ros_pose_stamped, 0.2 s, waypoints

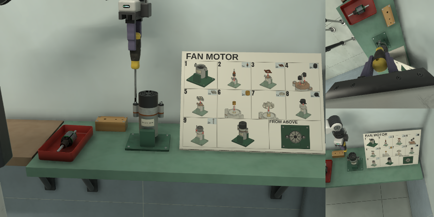R 697 -290 302, 0 0 -100, 98 -21 0, 32. Camera -285 -422 472, 94 5 -34, 6 -100 0
pose: {position: {x: 0.6970, y: -0.2896, z: 0.3016}, orientation: {x: -0.779, y: -0.627, z: -0.001, w: 0.002}}
gripper: {position: 0.0321}

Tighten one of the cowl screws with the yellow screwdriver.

pose: {position: {x: 0.6960, y: -0.2902, z: 0.2996}, orientation: {x: -0.977, y: -0.212, z: 0.001, w: 0.005}}
gripper: {position: 0.0231}
